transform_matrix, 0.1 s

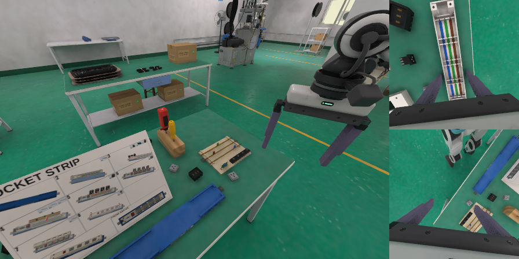R 350 -341 1107, 0 0 -100, 65 76 0, 128. L 437 658 819, 0 0 -100, -41 91 0, 76. Base. Camera 154 -21 1386, 77 -19 -61, -24 -97 0
right matrix: -0.763 0.647 0.001 0.350 0.647 0.763 0.002 -0.341 0.001 0.002 -1.000 1.107; gripper: 0.128
left matrix: -0.914 -0.406 0.000 0.437 -0.406 0.914 -0.001 0.658 0.000 -0.001 -1.000 0.819; gripper: 0.076
base: 0.000 0.000 0.000

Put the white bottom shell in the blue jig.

left matrix: -0.914 -0.405 0.001 0.437 -0.405 0.914 0.000 0.658 -0.001 0.000 -1.000 0.816
